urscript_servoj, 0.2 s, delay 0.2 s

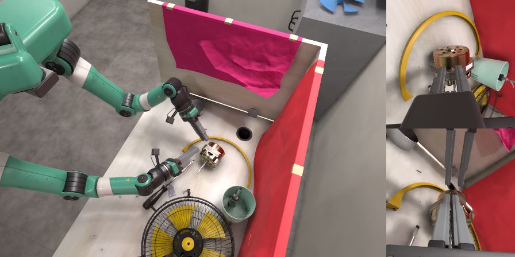R joints -25 31 62 -111 41 -119, 485 194 837, 43 88 -20, 68 -17 71, 3. L joints 19 25 105 -152 93 -115, 501 256 846, 66 -26 -70, 68 -18 71, 16. Torso joints 153. Base. Camera 641 -186 1714, -20 46 -86, 92 39 0
servoj([-0.4386, 0.5425, 1.0771, -1.9302, 0.7214, -2.0724]) # right
rq_move(247) # right
servoj([0.3359, 0.4433, 1.8379, -2.6611, 1.6213, -2.0064]) # left
rq_move(205) # left
set_torso([0.153])
set_base([0.000, 0.000, 0.0000])

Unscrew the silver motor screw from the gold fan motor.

servoj([-0.4533, 0.5606, 1.0316, -1.9066, 0.6982, -2.1042]) # right
rq_move(235) # right
servoj([0.3140, 0.4554, 1.7707, -2.6752, 1.5644, -2.0164]) # left
